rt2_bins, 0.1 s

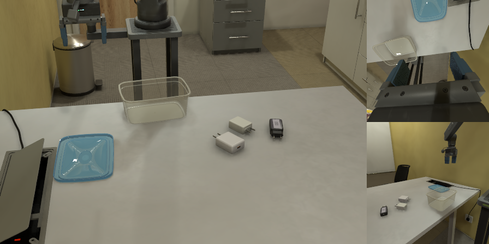R 420 -225 287, 0 0 -100, 3 -100 0, 91. Camera 1662 -155 721, -86 14 -50, 16 99 0

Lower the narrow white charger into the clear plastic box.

0 131 145 122 128 128 134 71
